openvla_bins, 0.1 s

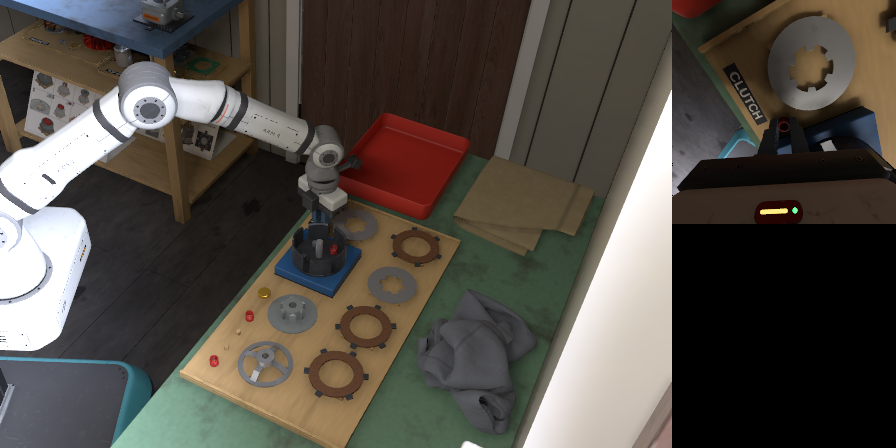R -33 4 1688, -4 72 69, 68 52 -51, 15. Base. Camera 1188, 5 -73 -68

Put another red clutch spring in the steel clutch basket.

128 122 122 128 126 126 24 128 128 128
